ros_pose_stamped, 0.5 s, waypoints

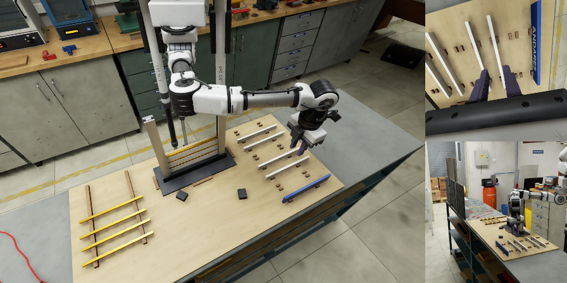R 598 433 130, -1 0 -100, 87 50 -1, 26. Base. Camera 1069 180 695, -66 -5 -75, -6 100 -2
pose: {position: {x: 0.5981, y: 0.4334, z: 0.1297}, orientation: {x: -0.502, y: -0.865, z: 0.003, w: 0.002}}
gripper: {position: 0.0259}
base: {forward: 0.0000, left: 0.0000, turn_left: 0.000}

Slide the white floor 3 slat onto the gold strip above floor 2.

pose: {position: {x: 0.5994, y: 0.4390, z: 0.0340}, orientation: {x: -0.502, y: -0.865, z: 0.002, w: 0.001}}
